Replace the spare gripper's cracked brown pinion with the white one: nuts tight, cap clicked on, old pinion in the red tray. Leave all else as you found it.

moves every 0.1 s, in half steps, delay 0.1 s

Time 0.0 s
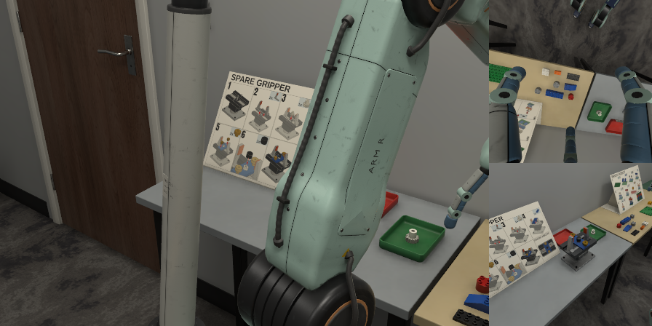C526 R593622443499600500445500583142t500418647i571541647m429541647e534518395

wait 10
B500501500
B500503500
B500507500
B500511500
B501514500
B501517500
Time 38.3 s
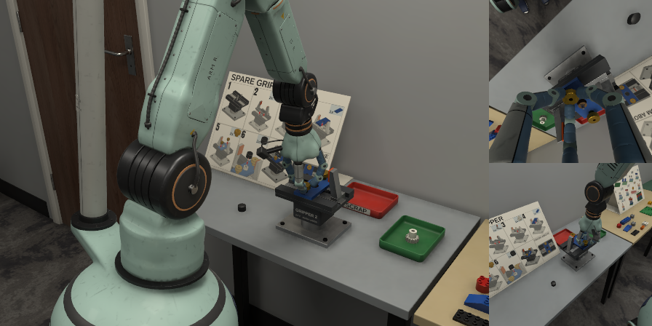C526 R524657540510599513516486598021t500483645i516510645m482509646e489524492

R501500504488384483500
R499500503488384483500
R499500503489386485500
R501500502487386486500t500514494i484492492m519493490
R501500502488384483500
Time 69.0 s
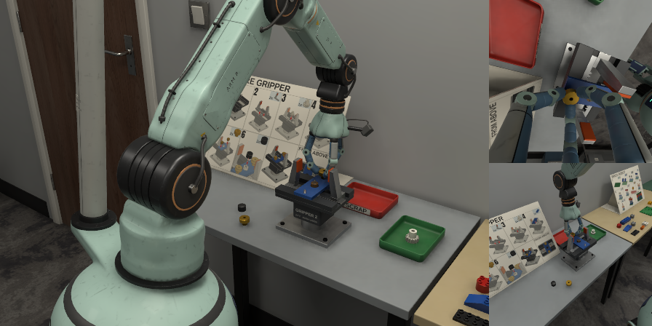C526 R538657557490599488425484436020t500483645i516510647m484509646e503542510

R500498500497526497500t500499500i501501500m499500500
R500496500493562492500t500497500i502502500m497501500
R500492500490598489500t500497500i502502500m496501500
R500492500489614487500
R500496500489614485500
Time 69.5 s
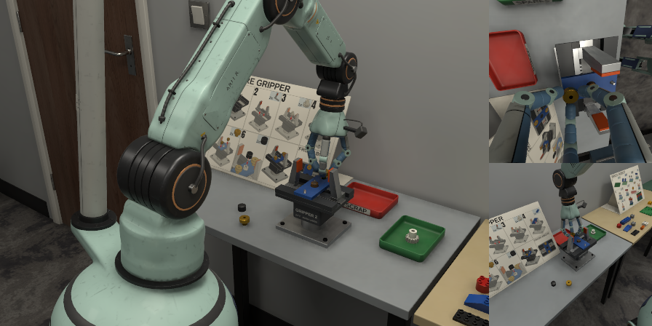C526 R538656558490599487402488487027t500479646i519512647m481511647e503542510

R500500500487616486500t500499500i502501499m499501500
R500500500489618487500t500498501
R500500500489616487500t500497501
R500500500487616486500i501500500
R500500500487616486500
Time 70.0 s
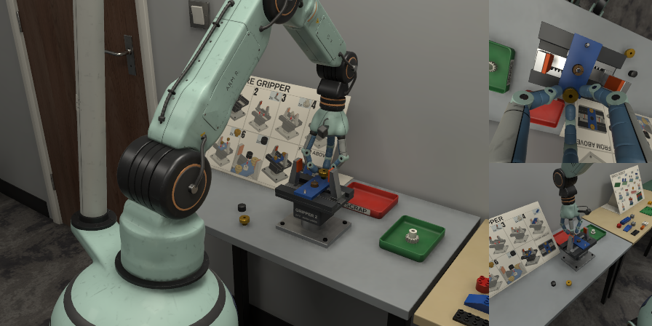C526 R538655557489599487443505582031t500477646i521513646m479512647e503541510

R500500500489616485500
R500500500489616485500
R500500500489614487500
R500500500489616487500
R500500500489614485500
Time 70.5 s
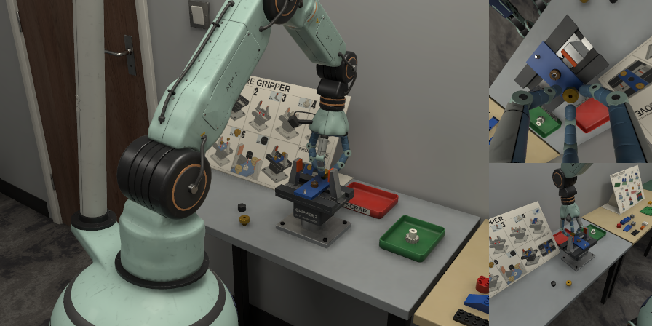C526 R538655557489599487538516591032t500476646i521512646m479512647e503542510

R500500500489614485500
R500500500489614485500
R500500500489616485500
R500500500489618487500
R500500500489618487500
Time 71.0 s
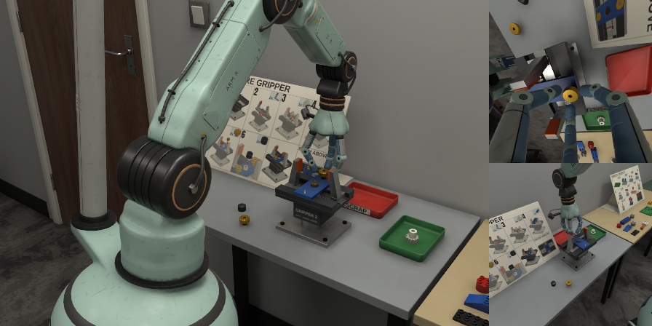C526 R538655558490599487599510496032t500476646i521512646m479512647e503541510

R500500500489616485500
R500500500489616485500
R500500500489616485500
R500502500489618485500
R500506500489616485500
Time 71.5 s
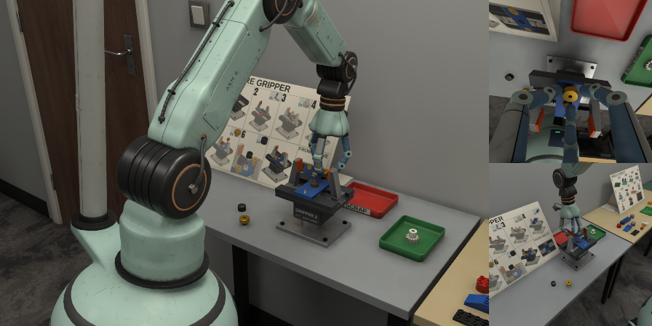C526 R538655558490599487541493409032t500476646i521512646m479512647e503541510

R500508500489616485500
R500508500489608487500
R500504500493568492500
R500500500497524497500
hold
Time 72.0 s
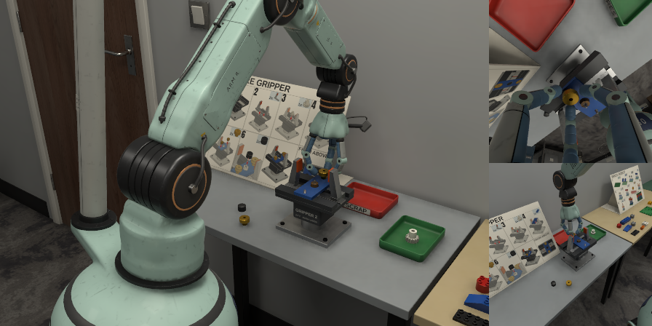C526 R538657557490599487458484411032t500476646i521512646m479512647e503542510

hold
R500500500501498502500t500505500i496497500m504497500
R499500498501494502500
R499502498501486502500t500505500m504497500
R498500501503472503500t500505500i496498500m505498500
R500500500507436508500t500499500i496498500m501500500
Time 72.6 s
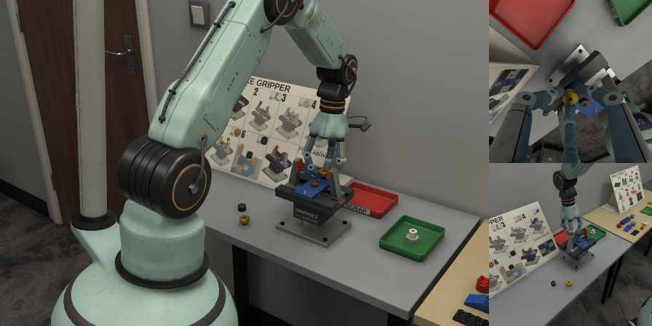C526 R538657557489599487463484409025t500480647i518510647m482510647e503542510

R500500500510402511500t500503498i496497498m505498498
R500500500511386513500t500509495i489493494m512493493
R500500500511384515500t500516493i484490490m520490489
R500500500511386515500t500516493i483489490m520490489
R500500500511386515500
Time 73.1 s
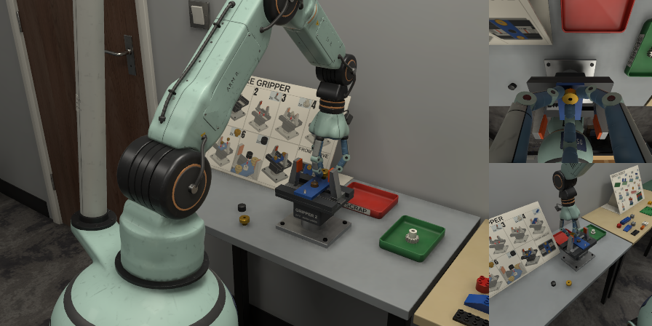C526 R538657557490599487537491407022t500481646i516510646m483508647e503542510

R500498500511384515500
R500498500511384515500
R500500500511382515500
R500500500511384515500
R500498500511384515500
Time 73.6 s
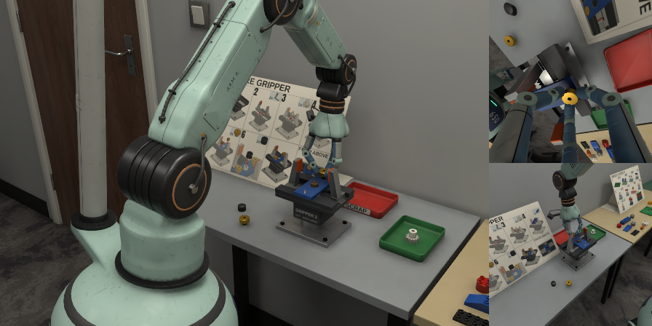C526 R538657557490599487600510500021t500481647i515509645m483508646e503542510

R499498498511384515500
R499500498511384515500
R500500500510384516500
R500500500510384516500
R500500500511384515500t500516492m517492491
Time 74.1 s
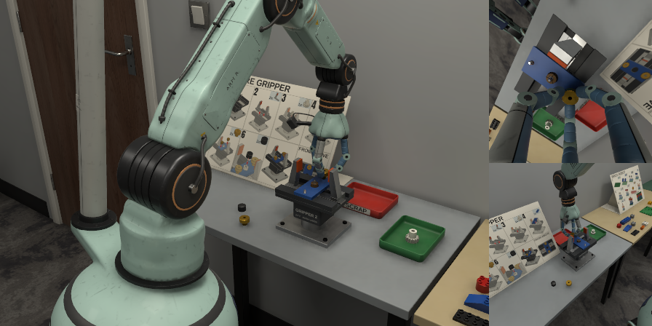C526 R538657557490599487543516589020t500481647i516509646m485508645e503542510

R499500498511384515500
R499500498510386516500
R497500499510384516500i481489489m515491492
R497500499511386515500
R499500498511384515500
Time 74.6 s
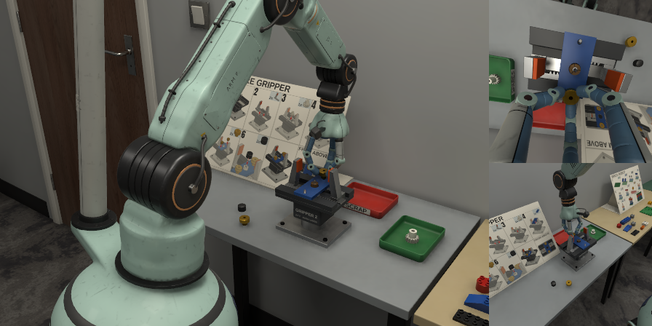C526 R538657558490599488439504579020t500482646i517509647m485509645e503542510

R499500498509384514500
R500500500509384514500
R500500500511384515500
R499500498511386515500
R499500498511392513500t500513494i481488488m516489492
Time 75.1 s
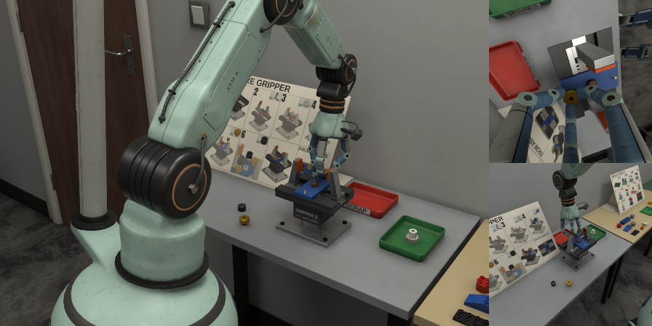C526 R538657558490599487402488482020t500483646i517509647m485509645e503542510

R499500498505432509500
R499500498501474504500
hold
hold
R500500500497512499500t500510495i486490491m513492493
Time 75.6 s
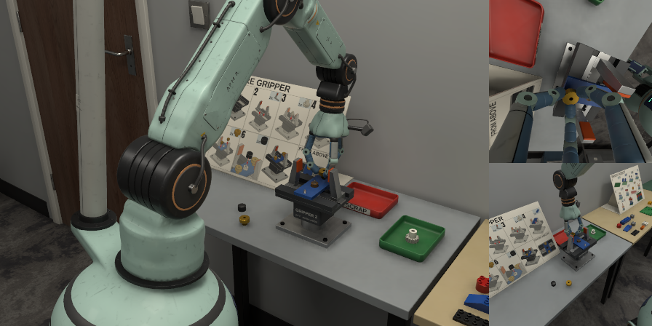C526 R538657557490599488426484435020t500482646i516510647m484509646e503542510

R500498500497528497500t500504499i495497498m505497498
R499494498493564492500t500499500i501501500m499500500
R499492498490598489500t500497500i502502500m497501500
R500494500487614487500t500496500i503503500m496502500
R500496500487616486500i503502500
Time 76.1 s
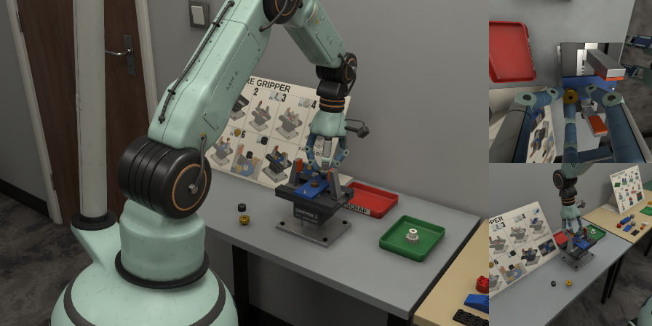C526 R538656557490599488404487475025t500480646i518510647m482510647e503541510

R500498500489614485500t500499500i503502500m497501500
R500498500489616485500t500499500
R500500500489616487500t500499500
R501500502489616487500
R500500500489614485500t500499501
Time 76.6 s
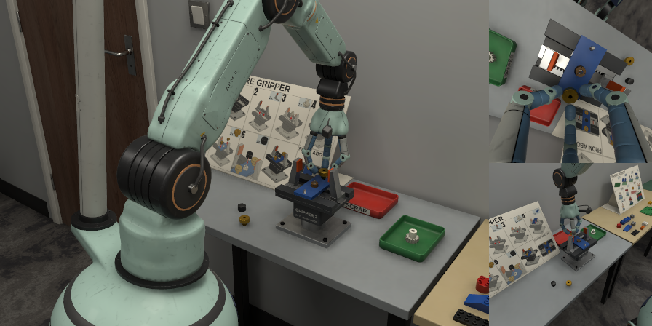C526 R538655557490599487434503575032t500477646i521513647m479512647e503541510

R500500500487616486500
R500500500489616487500t500499500
R500500500489616487500
R500500500489616485500
R500500500489616485500
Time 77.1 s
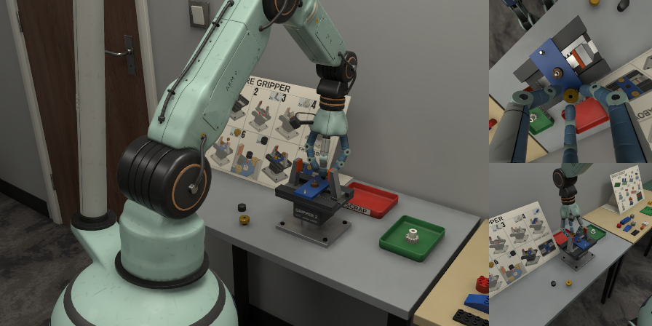C526 R538655557489599487535516592033t500476647i522513647m479512647e503541510

R500500500489616487500
R500500500489614487500
R500500500489616485500
R500502500489614485500
R500502500489614487500
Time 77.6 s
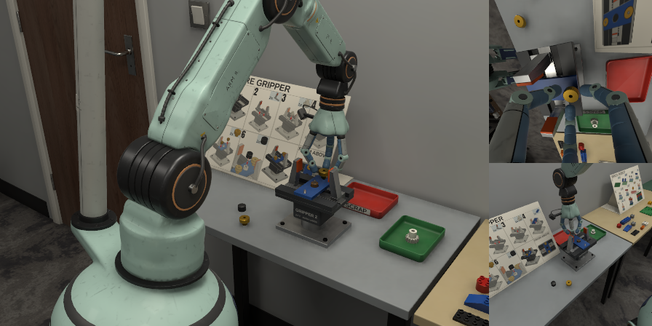C526 R538655557490599487599511508033t500475646i522513647m479512647e503541510

R500504500489614487500
R500506500489614485500
R500508500489608487500
R500506500493566492500
R500502500497524497500
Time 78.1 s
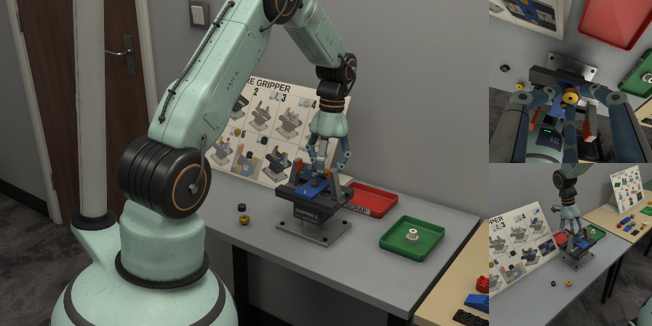C526 R538657557490599487556495417033t500475646i522513647m479512647e503542510

hold
hold
R500500500500496500500t500505500i495497500m505498500
R500500500501494502500
R500500500503486501500t500505500i495497500m505498500
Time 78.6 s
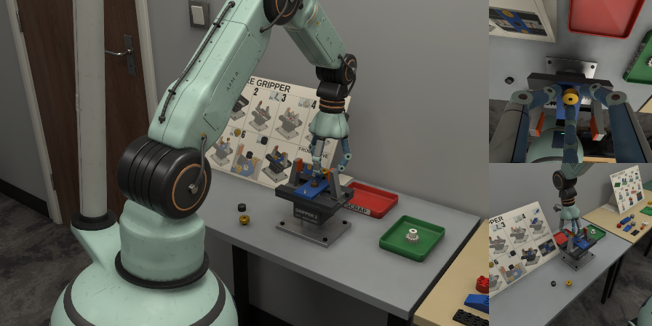C526 R538657557490599487547493412033t500476646i521513647m479512647e503542510

R502500499503472503500t500505500i495497500m505497500
R500498500507438508500t500501500i498499499m502499499
R500500500508404512500t500506497i492494495m509496495
R500500500511388513500t500512494i485490491m516492491
R500500500511386515500t500516492i481488488m520490488
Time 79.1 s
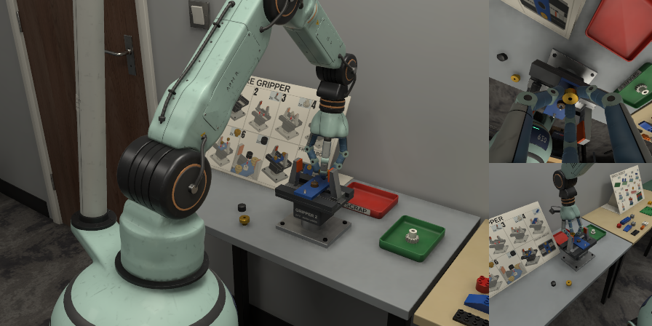C526 R538657557490599487582501442023t500480647i516510647m483509647e503542510

R500498500511386515500m519490489
R500498500511384515500i482489490
R500498500511386515500m518491491
R500498500511386515500
R500498500511386515500
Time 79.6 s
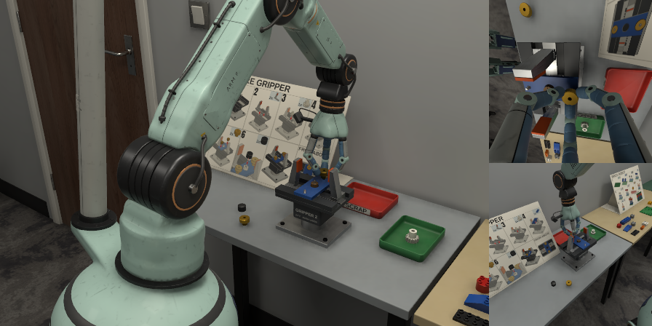C526 R538657557490599487588515546021t500481646i516509646m484508645e503542510

R500498500511386515500
R500498500511384515500
R500498500511386513500
R497500499511386515500
R497500499510386516500
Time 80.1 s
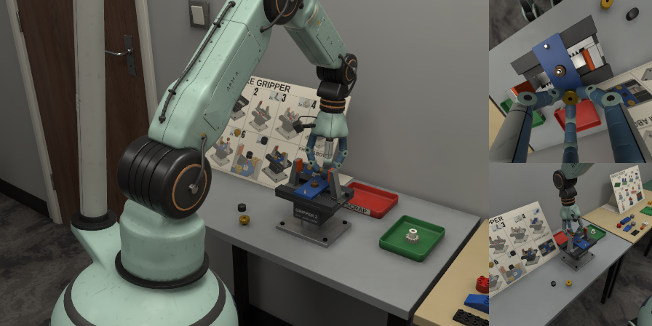C526 R539657558490599488499512599020t500482646i516509647m485509646e503542510

R499500498510384516500
R497500499511384515500i481488488m516490491
R497500499511384515500
R499500498511388513500
R499500498511384513500
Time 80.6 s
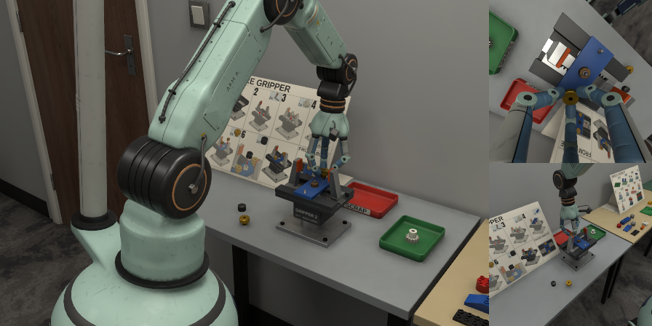C526 R538657558489599488411496545020t500482646i516509647m485509646e503542510

R499500498511386513500
R499500498510386516500
R499498498509394514500
R499500498507432508500
R499500498503474503500i480490488m515489491
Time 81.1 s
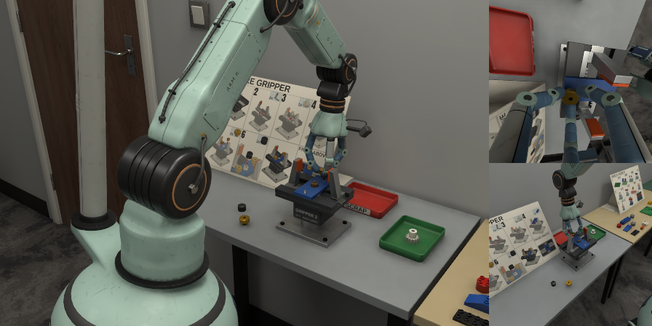C526 R538657558490599487418484444020t500482646i517509647m485509646e503542510

hold
hold
R499484498
R497468499498502501500
R485454507499506498500
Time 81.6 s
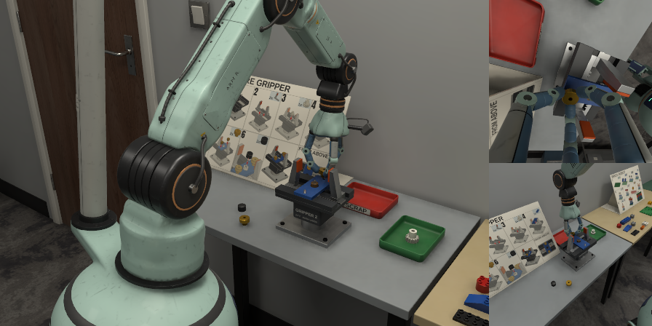C526 R538656558490599488426484435020t500482646i516509647m484509646e503541510

R468450517499512498500
R445448531501526496500
R429454541501540491500
R418470545501546491500
R412494547502548493500
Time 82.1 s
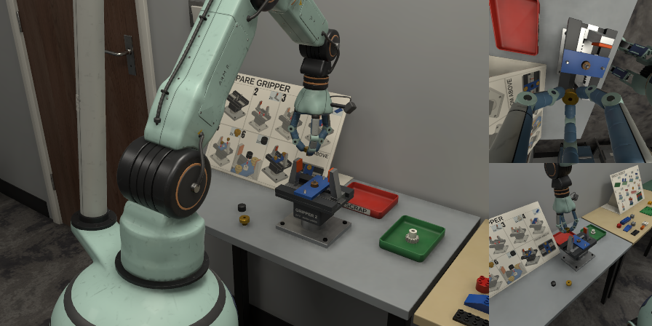C526 R529644562491599489416487447020t500482646i516509646m484509646e494534507

R417526547502550493500
R428554542504550492500
R445574531504550494500i482488489m517491492
R457588523504550494500
R472596516504550494500
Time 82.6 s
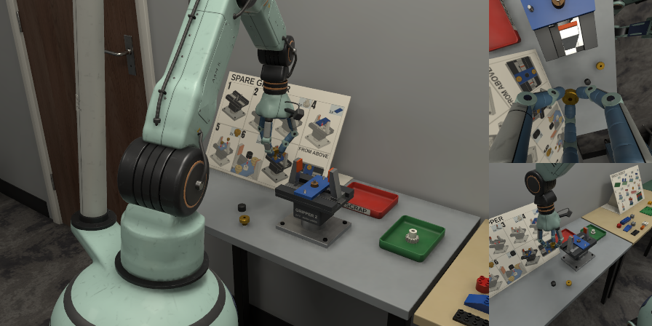C526 R507652575496600494400496495020t500482646i516509646m484509646e487536514

R478602510507550496500
R487596506507542496500
R494588502505534496500
R496572501504522499500
R498554501502510499500
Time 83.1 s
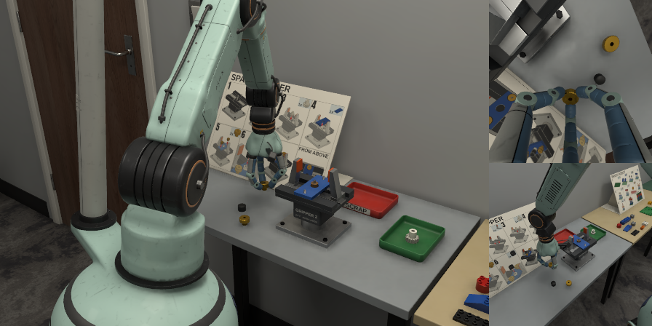C526 R502678578500600499406500535020t500482646i516509646m484509646e488547525

R500538500
R500528500
R500514500
Ri481490489m516489491
hold
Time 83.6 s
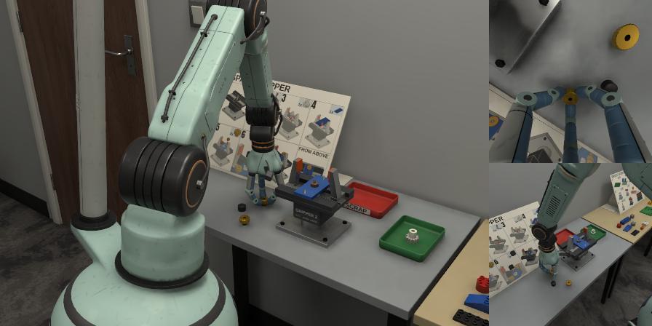C526 R502688578500600500408500539020t500482646i516509646m484509646e490554530

hold
R500500500t500508497i490494495m509495496
Rt500499500i500499500m501500500
Rt500498500i502501500m499501500
Rt500496500i503501500m497502500
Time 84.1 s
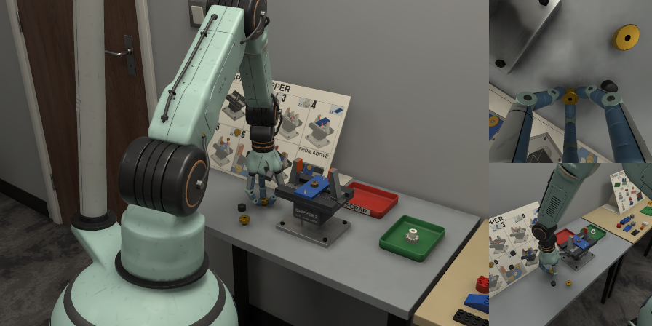C526 R502688578500600500408500539022t500481646i516510647m483509647e490553530

hold
hold
Rt500501500
hold
R500488500t500501500
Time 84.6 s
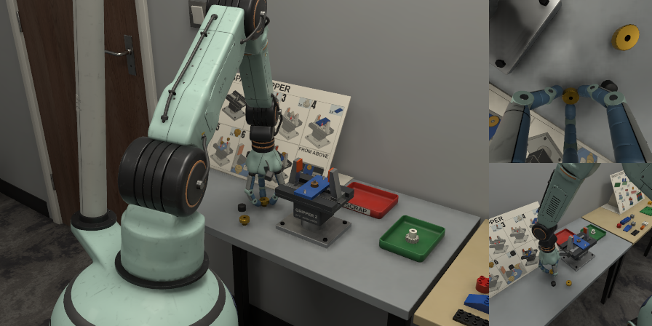C526 R502688578500600500408500539029t500477646i519511647m481511647e490553530

R500468500
R500442500t500499500i501501500
R500418500m499501500
R500408500t500499500
R499410498t500499500
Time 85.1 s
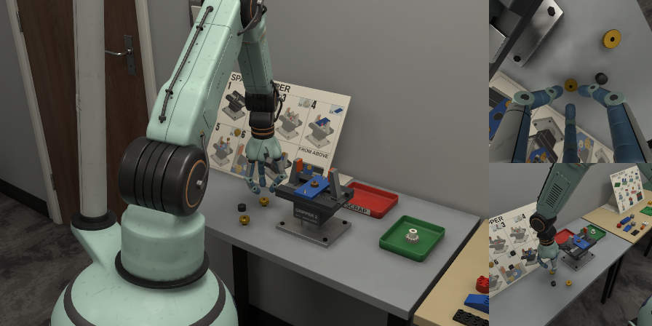C526 R502676578500600500408500539029t500478646i520511647m480511647e488546524

R500424500
R500446500
R500468500
hold
hold
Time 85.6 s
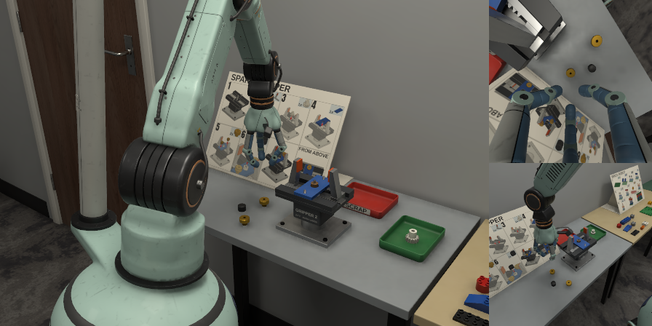C526 R501658578500600500408500539031t500477646i520512647m479512647e485536516

hold
hold
Rt500497502i503502501m498501501
Rt500483505i515509504m486508504
Rt500464505i533519504m468519504
Rt500454500i543525500m456525500
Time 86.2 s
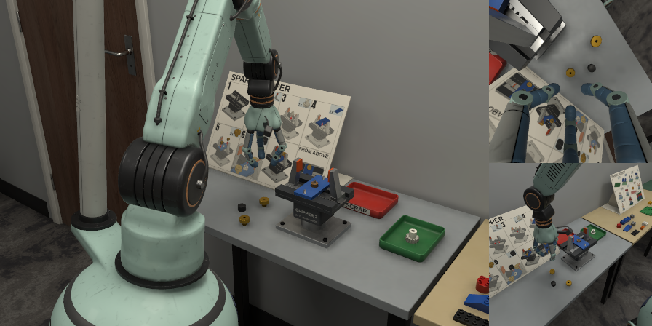C526 R501658578500600500408500539049t500467650i528516650m472516650e485536516

Rt500460496i537521496m462522496
Rt500474495
hold
hold
Rt500499499
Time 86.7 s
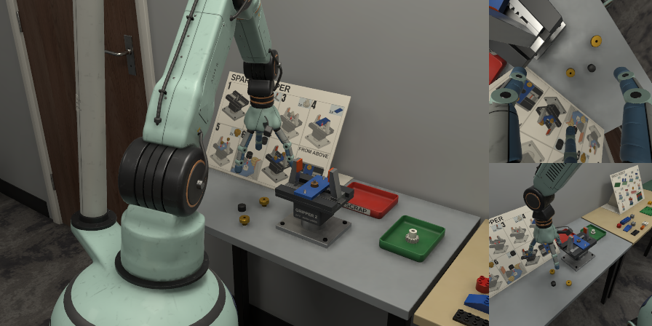C526 R501658578500600500408500539142t500419647i569540647m430540647e485536516

R502494499t500513499i491495499m510494499
R502484499
R504472499t500512499i491495499m509495499
R505464496t500507500i491495500m509495500
R511456488500502500500t500505500i490494500m510494500
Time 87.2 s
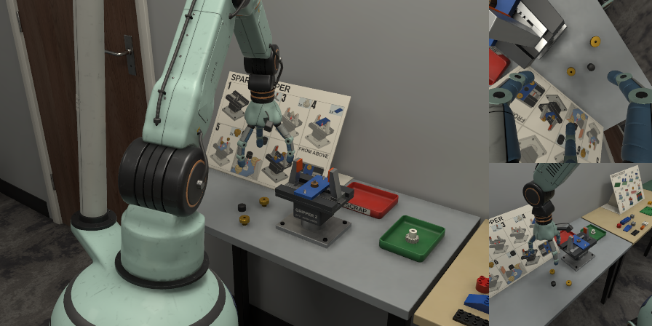C526 R502654577500600500408500539122t500432646i560535647m440535647e484535514

R519452481500504500500t500505500i490494500m510494500
R527452474500512500500t500505500i490494500m510494500
R533458468500524500500t500507500i490494500m510494500
R538464462498534501500t500508500i490494500m510494500
R542470461498540501500t500508500i490494497m510494497
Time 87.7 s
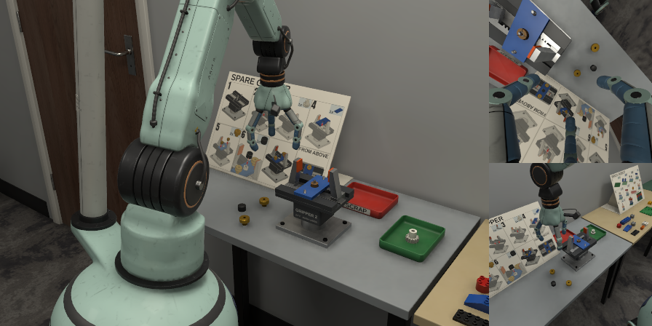C526 R509641571500600500414500551092t500441647i545526647m455526647e484529505

R545478457500542500500t500508500i490494493m510494493
R547486457500540500500t500508500i490494489m510494489
R548490454500540500500t500509499i489494489m511494489
R546496455500540500500t500512493i490494492m510495492
R544502455497540499500t500512490i490495496m510495496
